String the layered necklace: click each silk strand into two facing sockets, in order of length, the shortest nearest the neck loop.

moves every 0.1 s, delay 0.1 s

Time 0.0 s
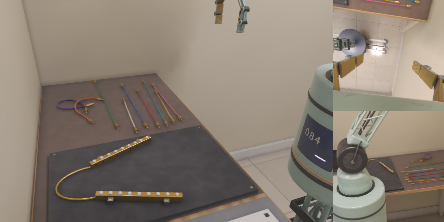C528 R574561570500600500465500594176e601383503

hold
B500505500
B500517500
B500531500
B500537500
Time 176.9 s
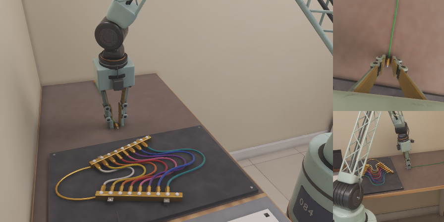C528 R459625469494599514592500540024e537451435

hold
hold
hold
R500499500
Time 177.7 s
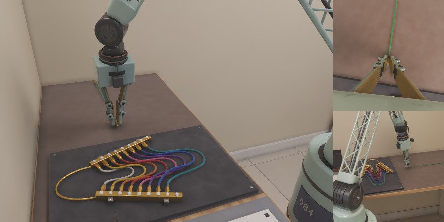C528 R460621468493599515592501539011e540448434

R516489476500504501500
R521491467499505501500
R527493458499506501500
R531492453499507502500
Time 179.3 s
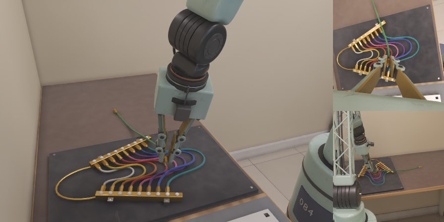C528 R510609397484597517599516503011e578423393

R517517475
R509525486
R502523494
R501514498
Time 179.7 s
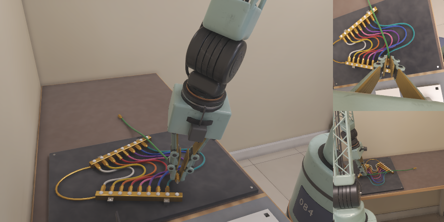C528 R515617389485597517599515500011e572426387

R500505499
R500502500
hold
hold
hold
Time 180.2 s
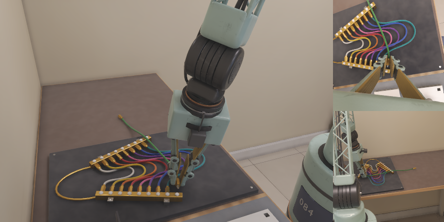C528 R515619389485598516599515500011e571427387

R499504499499501501500
R498508497
R498509496
R499505495
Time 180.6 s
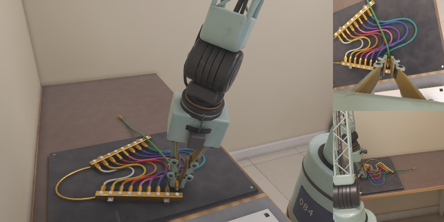C528 R514621388485598516599516499011e568428386

R500502495
R500500495
R500500493
R500500491
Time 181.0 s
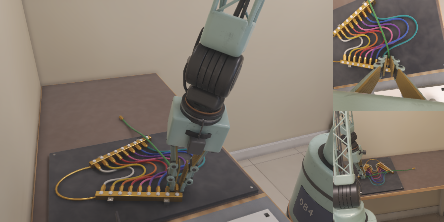C528 R514621386484597516599516499011e568429384

R499501489
R499500487
hold
hold
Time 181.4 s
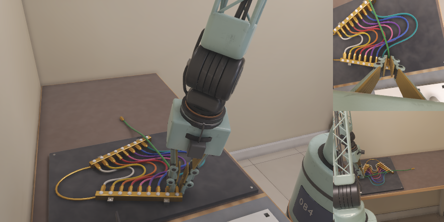C528 R514622384485597518599516499011e568429382

R499500498
R500500502
R500500503
hold
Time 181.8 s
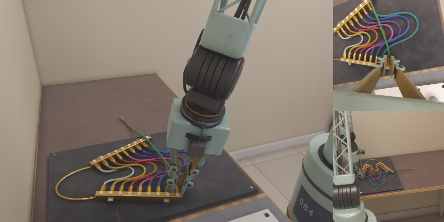C528 R514622384484598515599516499011e568429384

hold
R500499497
R500500494
R500500496
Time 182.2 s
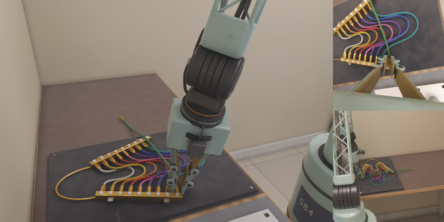C528 R514622384484597517599516499011e568429383

R500500499498499500510
R500500500498500500505
R500500500
hold
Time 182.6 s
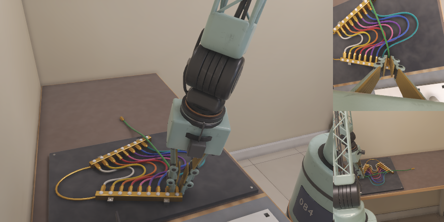C528 R514622384485598516599516499016e568429383

R499499500
R500493498499499500500
R501485498499499500530
R502473500500498500500
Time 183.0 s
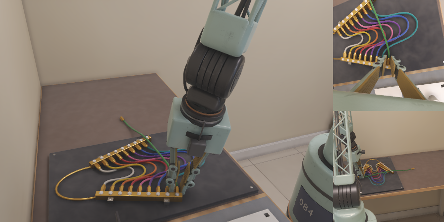C528 R514619384485598515599516500016e571427384

R501468503500497499500
R498474508499497498500
R494486514499497498500
R488496524498496498500
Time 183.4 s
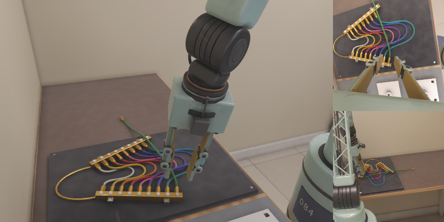C528 R513609387485598513599514504046e581422390

R483498534498494498500
R478500543498493497500
R476501547499492497500
R474500550499492498500
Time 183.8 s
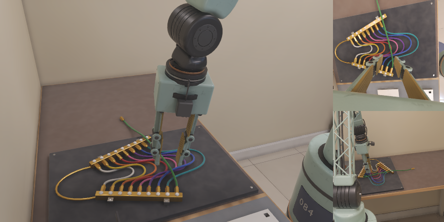C528 R505608402489599508599510513046e576424400

R474500551499493498500
R475500551499493498500
R474501551500492498500
R475500551500492498500
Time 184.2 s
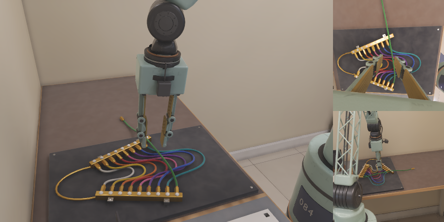C528 R494608422492600503597507523046e568427413

R475501551500493498500
R475501551500493498500
R475501550500493498500
R474501551500492498500
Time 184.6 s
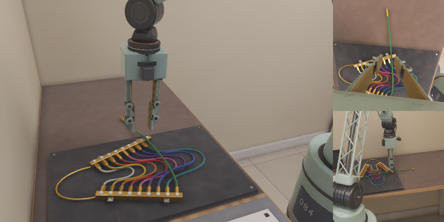C528 R483608442496600499594504533046e560433425

R474501551500492499500
R475501550500493499500
R475500550500493498500
R475501550499493498500
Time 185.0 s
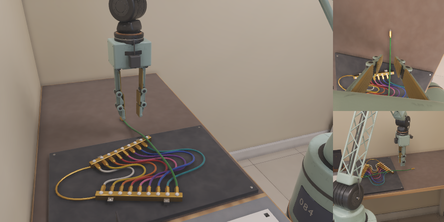C528 R473608463500600496590502543046e552441438

R474502549499492498500
R478501544500493499500
R481501537500495499500
R488500524501497500500
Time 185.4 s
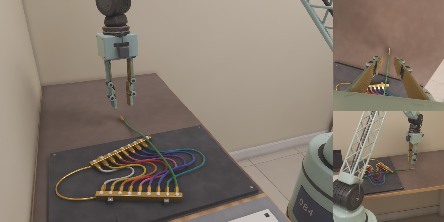C528 R463608480504600493585501552046e544450449

R493501514501498500500
R498500504
hold
hold
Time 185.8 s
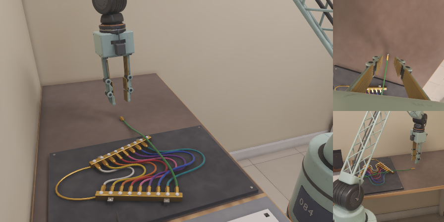C528 R461609484504600493584500554046e542452451

hold
R501506497500500500479
R502514494499500499500
R504525490497500498500
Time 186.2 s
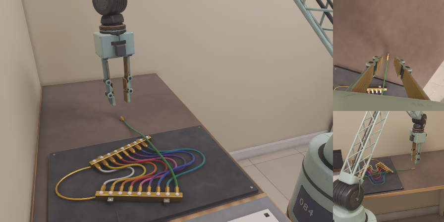C528 R462611483504600493584500553033e541452451

R505531488495500497500
R505530489496500497500
R503523493497500499500
R502516495499500500500
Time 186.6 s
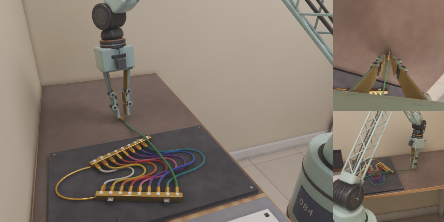C528 R463622479508599488584500554025e536458453

R501513498
R501508498
hold
hold
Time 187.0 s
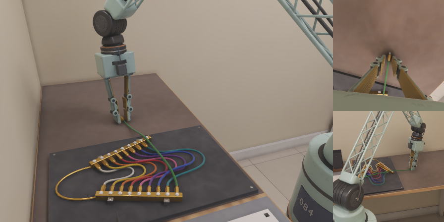C528 R464625478508599488584500554025e534460453

R502502500
R502502500499500500490
R503502500499500499490
R502502500500500499475
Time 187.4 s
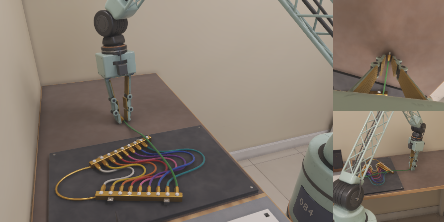C528 R464625478508599487584500554025e535459454

R501502499
hold
hold
R500500500
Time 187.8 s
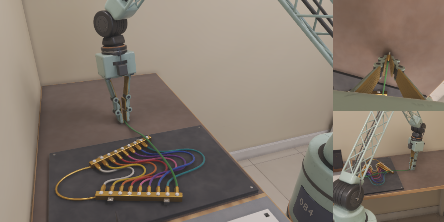C528 R464626478508599488584500554011e534460453

R501493500499499501500
R504486499499497501500
R509480498500495501500
R515480496500494501500
R524482494499493501500
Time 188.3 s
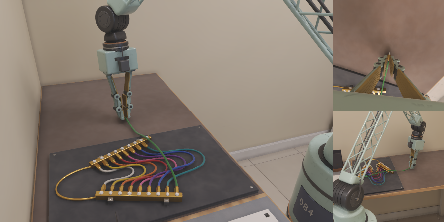C528 R467620477507599488582501558011e540454452

R533483492499492501500
R541482489499491501500
R548479487499490500500
R551477487499489500500
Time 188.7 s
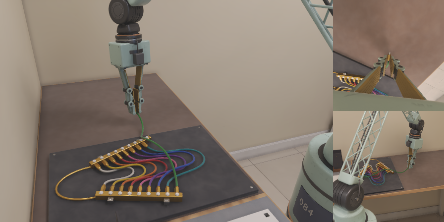C528 R481613474505599488574504567011e553443448

R552478487499489500500
R552478487499489500500
R551478486499490500500
R551478487499490499500
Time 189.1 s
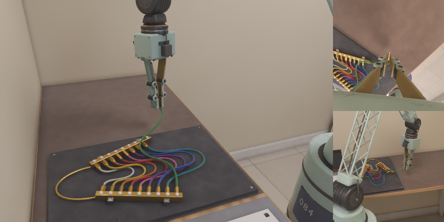C528 R502604469503599489563507578011e572430442

R551478487499489499500
R551478487499489499500
R551478486499489499500
R550479486499488500500
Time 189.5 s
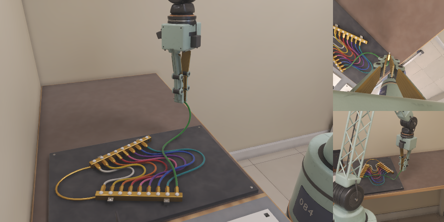C528 R523595464502599489550508586011e591421434

R548481484498487500500
R537486481498489500500
R522494479498492500500
R500505477497500499500
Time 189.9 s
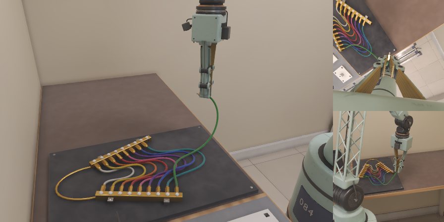C528 R541588458501599488536511593011e607415426

R481515475496508499500
R464522476495512499500
R457525478495512501500
R452527480496511502500
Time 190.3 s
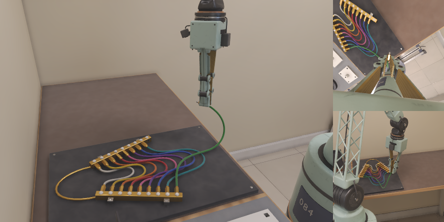C528 R533594448502599485545513588011e594419428

R452527480496511503500
R451526480496511503500
R453526481496511503500
R456525483497512503500
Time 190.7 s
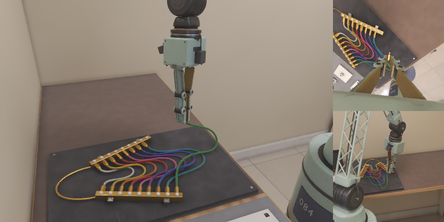C528 R514605439499598480557516580011e575426431

R462524485497512503500
R472523490496511503500
R480523495496510502500
R488517499497509502500
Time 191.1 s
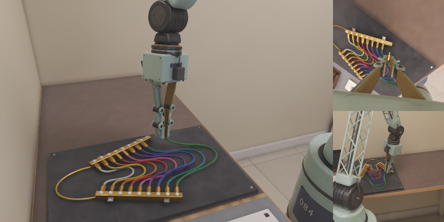C528 R502614434496597478567519571011e565432432

R494511500498506502500
R499504501499503501500
R499502501
hold
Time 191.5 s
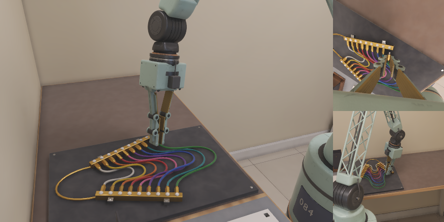C528 R498619433492597475573522564011e560435435

hold
hold
R498503499499500500500
R497506499
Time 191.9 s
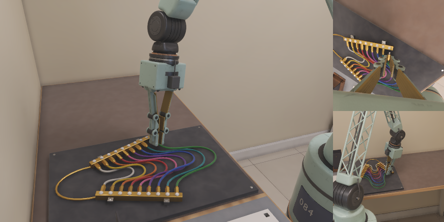C528 R498619433493597475573522564011e559435435

R496507500499500499500
R497504502
R497502504
R497501504500500501500
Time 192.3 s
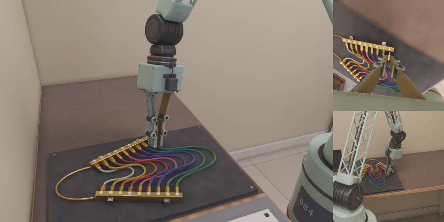C528 R497621434494596474573522564011e557437436

R495500505
R494500507
R492500509
R491500510
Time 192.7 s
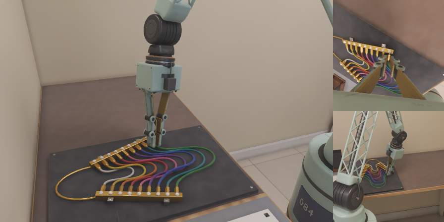C528 R496622435494596473573523564011e556438438

hold
hold
R498500502
R500500498
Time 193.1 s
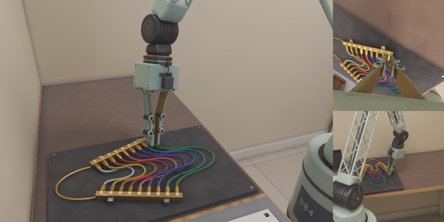C528 R495622436494596472573523564011e555439438

R501499498
R501499499
hold
hold
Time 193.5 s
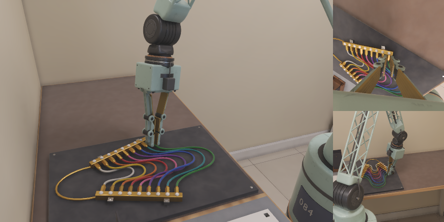C528 R495622436493596474573523564011e556438437

R499499502
R497499503
R498499502
R499499500500500501510
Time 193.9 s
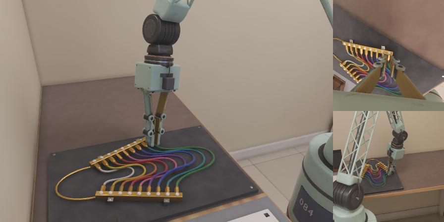C528 R495622436494596473573522564011e555438438

R500499500500500501505
hold
hold
hold
